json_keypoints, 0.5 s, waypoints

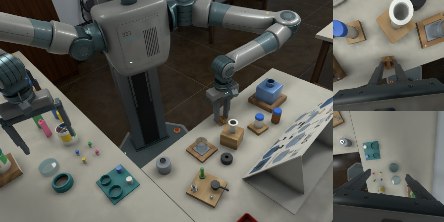R 438 -454 258, 0 0 -100, 0 -100 0, 128. L 444 191 23, 0 0 -100, 4 -100 0, 36. Base. Camera 1116 -310 833, -70 26 -67, 44 89 -11
{"right": {"points": [437.8, -454.5, 378.3, 437.6, -380.3, 258.5, 437.6, -528.3, 258.1]}, "left": {"points": [444.2, 191.3, 143.3, 444.9, 162.9, 23.4, 443.0, 218.8, 23.2]}, "base": [0.0, 0.0, 0.000]}

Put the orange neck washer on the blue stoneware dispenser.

{"right": {"points": [438.0, -454.3, 378.1, 437.9, -380.1, 258.3, 437.8, -528.1, 258.0]}, "left": {"points": [444.2, 193.7, 175.5, 445.6, 167.7, 55.5, 443.7, 220.6, 55.6]}, "base": [-0.2, 0.2, 0.000]}
